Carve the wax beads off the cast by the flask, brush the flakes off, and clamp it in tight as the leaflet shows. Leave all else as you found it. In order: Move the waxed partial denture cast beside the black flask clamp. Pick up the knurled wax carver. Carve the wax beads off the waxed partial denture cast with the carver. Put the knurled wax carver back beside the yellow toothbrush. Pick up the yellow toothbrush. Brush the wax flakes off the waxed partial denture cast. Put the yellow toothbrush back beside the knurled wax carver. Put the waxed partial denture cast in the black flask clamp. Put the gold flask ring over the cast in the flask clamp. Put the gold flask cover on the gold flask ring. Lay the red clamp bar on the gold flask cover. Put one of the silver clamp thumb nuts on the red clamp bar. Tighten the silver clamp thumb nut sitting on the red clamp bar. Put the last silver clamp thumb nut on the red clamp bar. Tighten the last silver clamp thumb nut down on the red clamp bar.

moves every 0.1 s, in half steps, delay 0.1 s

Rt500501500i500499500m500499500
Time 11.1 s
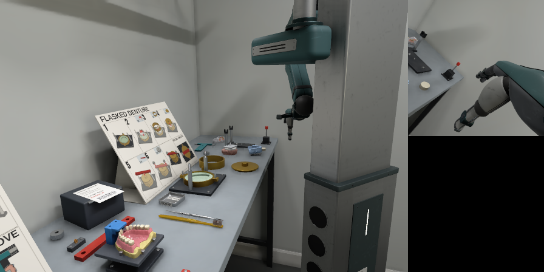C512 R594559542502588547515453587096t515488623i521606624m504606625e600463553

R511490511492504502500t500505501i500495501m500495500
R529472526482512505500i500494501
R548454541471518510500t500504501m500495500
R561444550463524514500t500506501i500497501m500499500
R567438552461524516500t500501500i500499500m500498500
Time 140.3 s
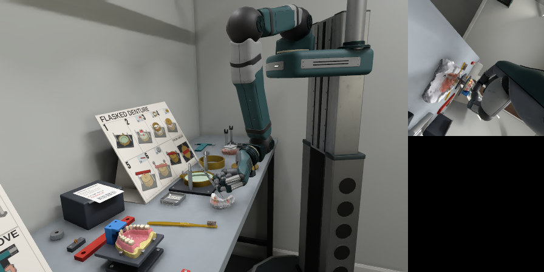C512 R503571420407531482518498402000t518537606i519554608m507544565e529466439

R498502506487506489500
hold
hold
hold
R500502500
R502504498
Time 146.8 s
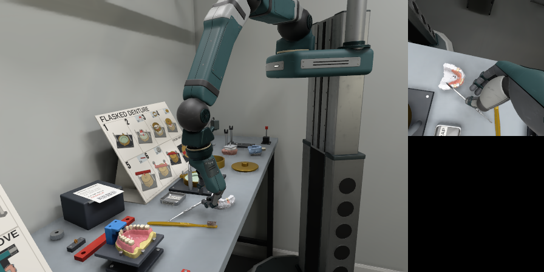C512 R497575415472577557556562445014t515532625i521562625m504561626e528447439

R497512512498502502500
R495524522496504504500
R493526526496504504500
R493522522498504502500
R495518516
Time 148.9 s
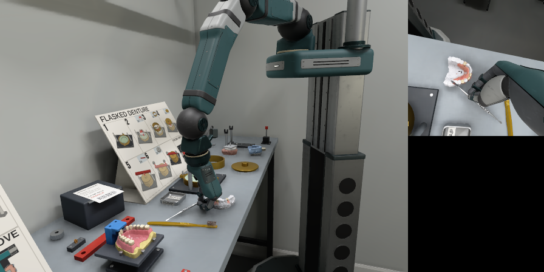C512 R495581421472578557553562441000t515543624i521552624m504551624e525450441

Ri500498500
Rt501506498i500497499
Rt501507498i500496499m500499500
Rt501509497i500495498m500498499
Rt502510496
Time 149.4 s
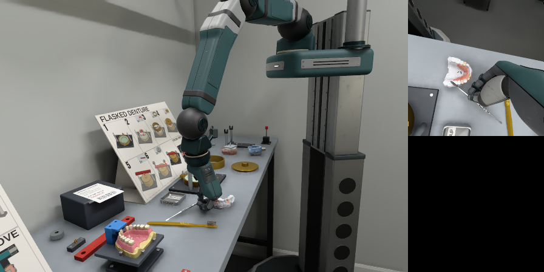C512 R495581421472578557553562441000t515542624i521552625m504550624e525450441

Rt501506498i500497499m500499500
Rt501505498i499498499
hold
hold
Rt501507498i500497499
Rt501508497
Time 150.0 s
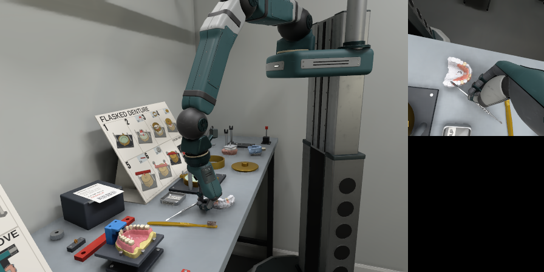C512 R495581421472578557553562441000t515542624i521552625m504550625e525450441

Rt501506498i500498499
hold
hold
hold
hold
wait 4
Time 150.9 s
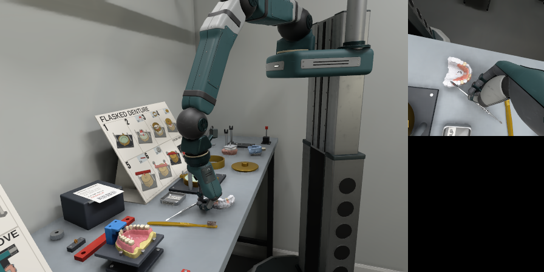C512 R495581421472578557553562441000t515542624i521552624m504550625e525450441

hold
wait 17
R500500502
R500496502t501505499
R500490500t501501499i500501500m500503500
R502486496t501494501i500506501m500508501
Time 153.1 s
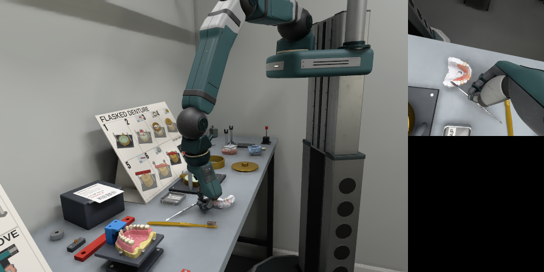C512 R495581421472578557553562441000t514543624i521553625m504550625e525449441

R502484494t500489501i500509501m500510501
R502488492t500490501m500508501
R502492494t500494500
R502496496m500502500
hold
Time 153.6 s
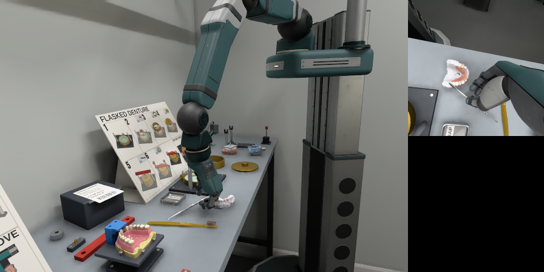C512 R496578420472578557552562441015t515532624i521562626m504561626e526446441

hold
hold
R498510508498498502500
R493520516498496502500
R493522516498498502500
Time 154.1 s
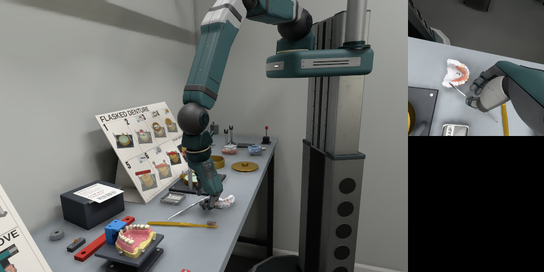C512 R495580421471578555553561441015t515532624i521562626m504562626e525447441

R493518512
R493514510500502500500
R495512510
R498510508500502500500
hold
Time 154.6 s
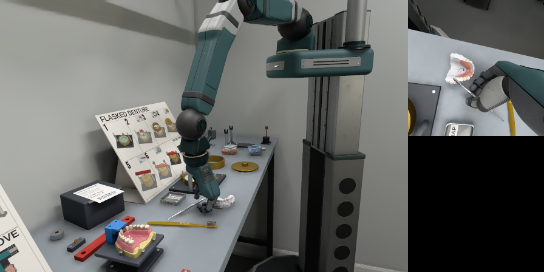C512 R494583423471578555552561441013t515532624i521562626m504558624e524450443

Rm500505501
Rm500506502
Rm500507502
hold
Rm500508503
Rm500508503
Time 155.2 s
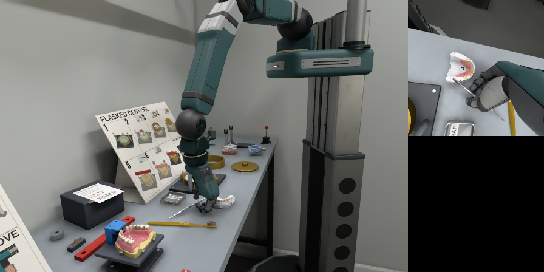C512 R493583423471578555552561440013t515532624i521562626m505559624e524450443

R504508502t500501500i500498500m500507503
Rt500505500i500494500m500499502
Rm500498501
Rt500504500i500494500m500497501
Rt500499500i500494500
Rt500501500i500497500m499502501
Rt501506498i500497498m500501500
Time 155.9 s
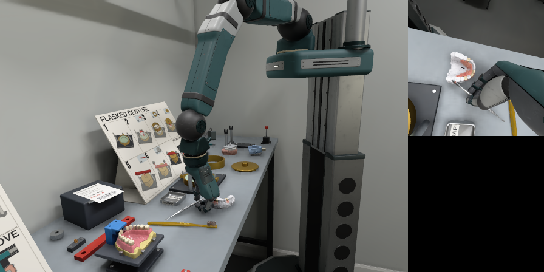C512 R494583424471578555552561440005t515534625i521553626m504554625e524450443

Rt501510497i500497498
Rm500501500
Ri499496498m499500500
hold
hold
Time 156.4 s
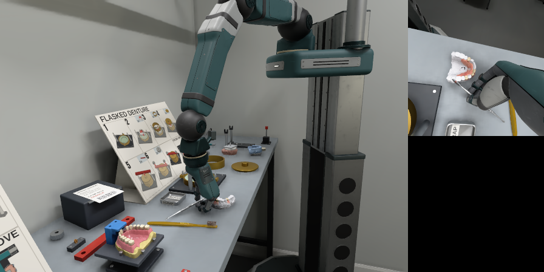C512 R494583424471578555552561440002t515536624i521553625m504554624e524450443

hold
hold
hold
hold
hold
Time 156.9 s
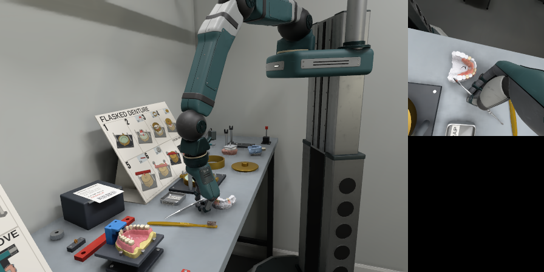C512 R494583424471578555552561440002t515536624i521553625m504553624e524450443

R500498500t500510497i500495498m501500500
R500494500t501515495i500492497m501498499
R502488500t501515495i500491497m501497499
R502482500i499490496m500495498
R500478498
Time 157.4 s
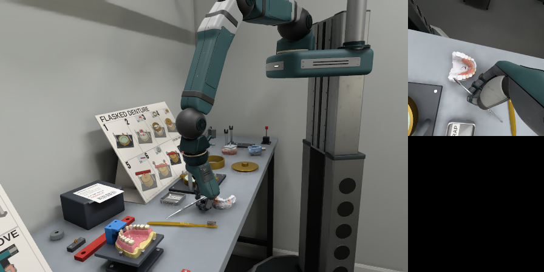C512 R494581424471578555552561440002t515538624i521554625m505555625e524448443

R500478500
R502480500
R500482500
R500488500
hold
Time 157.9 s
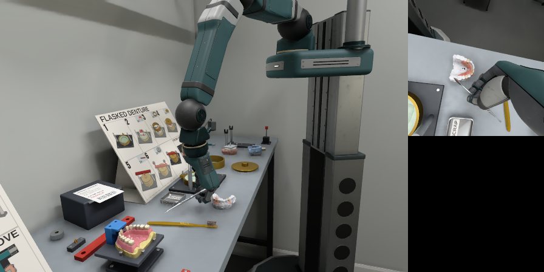C512 R494576424471578555552561440001t515538624i520554625m504555625e524443443

hold
hold
R504494496489498509500
R508488494479498521500
R512482493470496530500
R515480491464494534500
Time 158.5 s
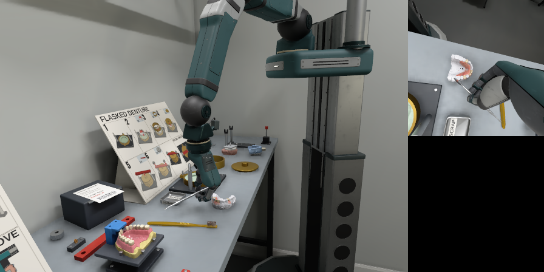C512 R495575422463580547547560435001t515538624i520554625m504555625e526435443

R517478491462494538500
R518480493460494538500
R518482495460494538500i500491497m500494497
R518486497460496538500
R520490501460496538500
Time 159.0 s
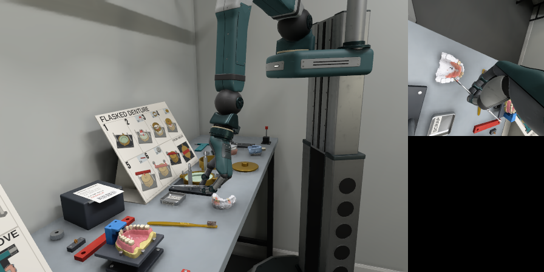C512 R498569419434574516532547418001t515538624i521554625m504554625e530429442

R524492503460496538500
R524492505458496538500
R524496507458496538500
R522502507460496536500
R522506507460496534500
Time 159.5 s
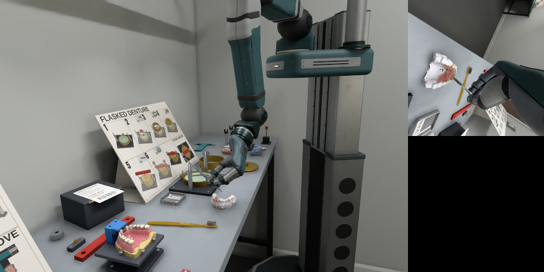C512 R504567420414549490523522405001t515538624i521554625m504554624e530447438

R518512509468498528500
R512516509479498519500
R506512502489500509500
R502506500496500504500
hold
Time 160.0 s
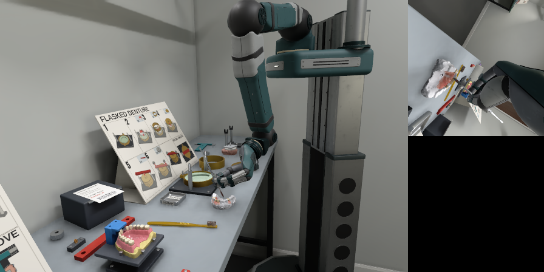C512 R507568421407531481522506403001t515538624i521554625m504554624e530463437

R500500500
R500500500498500500500
R498500498492502498500
R496502496486504495500
R498504494490502495500m501493496
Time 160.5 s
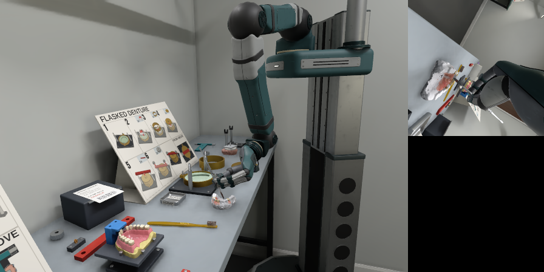C512 R506569421407531481520500402001t515538624i521554625m504554624e530464437

R500504494496500498500
R502504496
hold
R500502500
R500504500
